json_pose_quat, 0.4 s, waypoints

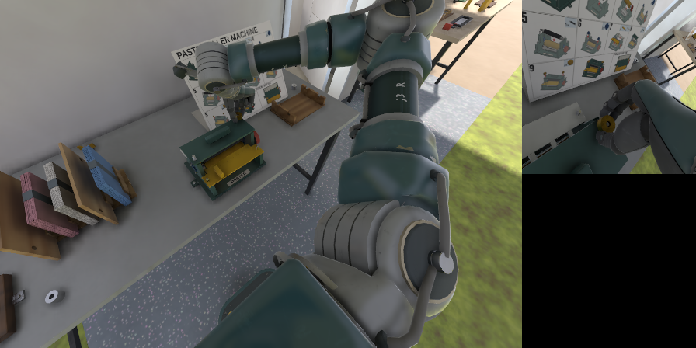R 527 -293 155, -1 0 -100, 54 -84 -1, 19, tips 15 29 125, 24 62 126, 6 64 126, -9 40 58, -21 40 53. Base. Head -39 57. Camera 106 -46 547, 42 -35 -84, -63 -77 0
{"arm": {"position": [0.527, -0.293, 0.155], "rotation": [0.003, -0.959, -0.284, 0.004], "gripper": 0.019, "thumb": [0.015, 0.029, 0.125], "index": [0.024, 0.062, 0.126], "middle": [0.006, 0.064, 0.126], "ring": [-0.009, 0.040, 0.058], "little": [-0.021, 0.040, 0.053]}, "base": [0.000, 0.000, 0.000], "head": [-0.685, 0.989]}

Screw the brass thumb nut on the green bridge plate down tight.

{"arm": {"position": [0.527, -0.295, 0.154], "rotation": [0.001, -0.985, 0.172, 0.003], "gripper": 0.004, "thumb": [0.016, 0.047, 0.120], "index": [0.023, 0.054, 0.123], "middle": [0.006, 0.055, 0.123], "ring": [-0.010, 0.041, 0.056], "little": [-0.021, 0.040, 0.052]}, "base": [0.000, 0.000, -0.001]}
